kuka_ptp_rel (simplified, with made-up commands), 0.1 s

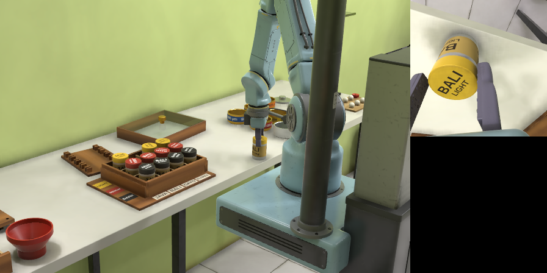R joints 39 39 7 130 -33 17 -40, 375 -215 822, -5 -3 -100, -50 87 0, 55. Torso joints 518. Base. Camera -591 1124 1453, 62 -70 -35, -74 -67 1

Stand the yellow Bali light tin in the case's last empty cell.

PTP_REL {A1 0.01, A2 0.00, A3 -0.02, A4 0.06, A5 -0.01, A6 -0.07, A7 0.01}
GRIP(43.5)
